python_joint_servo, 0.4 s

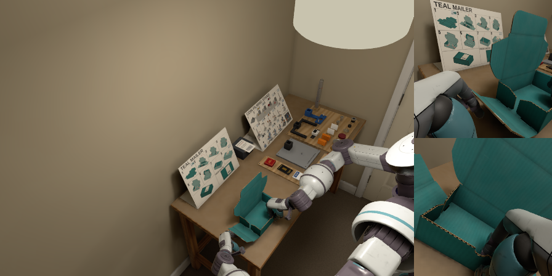R joints 75 22 -89 117 20 -92 92, 544 115 24, 0 4 -100, 100 2 0, 0, tips 21 48 152, 29 64 154, 6 66 153. L joints 33 74 -39 100 126 -34 -24, 585 366 42, -12 -61 -79, -94 31 -10, 31, tips 21 -23 153, 22 -93 155, 9 -54 93. Torso joints 511. Base. Camera 35 973 1493, 56 -49 -66, -71 -70 -8
right.servo_j([1.316, 0.389, -1.560, 2.043, 0.354, -1.612, 1.599])
right.gripper.move(0.000)
right.move_thumb(0.021, 0.048, 0.152)
right.move_index(0.029, 0.064, 0.154)
right.move_middle(0.006, 0.066, 0.153)
left.servo_j([0.577, 1.296, -0.672, 1.747, 2.196, -0.588, -0.424])
left.gripper.move(0.031)
left.move_thumb(0.021, -0.023, 0.153)
left.move_index(0.022, -0.093, 0.155)
left.move_middle(0.009, -0.054, 0.093)
torso.move(0.511)
base.move(0.000, 0.000, 0.000)

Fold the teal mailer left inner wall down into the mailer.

right.servo_j([1.313, 0.371, -1.575, 2.018, 0.340, -1.626, 1.589])
right.gripper.move(0.001)
right.move_thumb(0.025, 0.078, 0.139)
right.move_index(0.029, 0.043, 0.145)
right.move_middle(0.007, 0.058, 0.149)
left.servo_j([0.693, 1.260, -0.665, 1.766, 2.079, -0.779, -0.521])
left.gripper.move(0.030)
left.move_index(0.021, -0.093, 0.155)
